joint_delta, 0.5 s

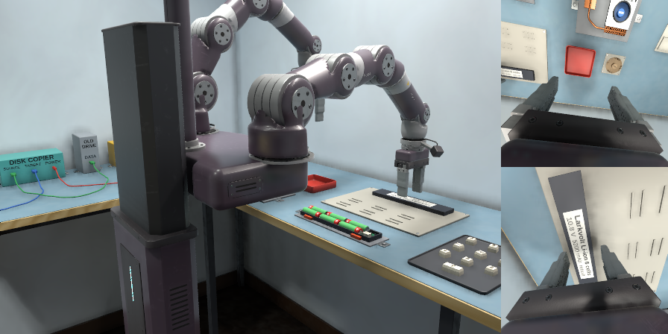R joints -9 75 -4 57 0 52 -82, 603 -99 42, -1 0 -100, -100 -2 1, 60. L joints 6 25 18 82 0 56 -6, 503 235 236, 0 0 -100, 0 100 0, 94. Torso joints 728. Base. Camera -461 -868 431, 54 81 -24, 83 -56 -3

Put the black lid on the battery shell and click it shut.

R500520493473501509500500 L500501500499500501500500 B500500500
